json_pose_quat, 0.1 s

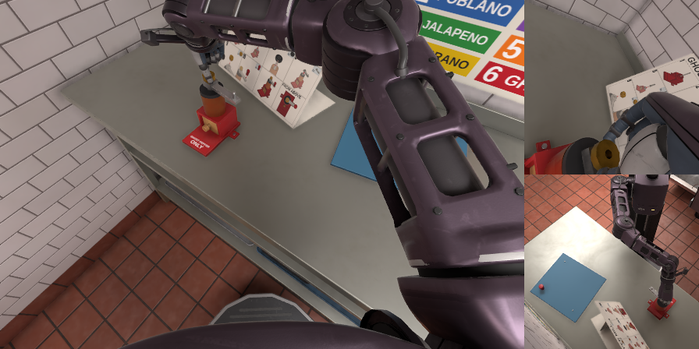R 623 105 172, 0 0 -100, 100 2 0, 12, tips 5 21 104, 15 56 105, 5 37 54, -8 34 49, -18 34 44. Base. Head -2 57. Camera 122 -2 515, 54 -2 -84, -4 -100 0
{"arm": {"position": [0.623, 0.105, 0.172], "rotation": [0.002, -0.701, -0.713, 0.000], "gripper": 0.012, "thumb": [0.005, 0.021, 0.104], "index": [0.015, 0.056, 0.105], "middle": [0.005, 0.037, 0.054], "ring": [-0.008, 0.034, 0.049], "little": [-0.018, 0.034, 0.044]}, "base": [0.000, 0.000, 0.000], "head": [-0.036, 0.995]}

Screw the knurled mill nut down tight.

{"arm": {"position": [0.623, 0.105, 0.171], "rotation": [-0.001, -0.761, -0.649, 0.003], "gripper": 0.000, "thumb": [0.019, 0.042, 0.098], "index": [0.016, 0.037, 0.099], "middle": [0.005, 0.038, 0.053], "ring": [-0.008, 0.035, 0.048], "little": [-0.018, 0.035, 0.043]}}
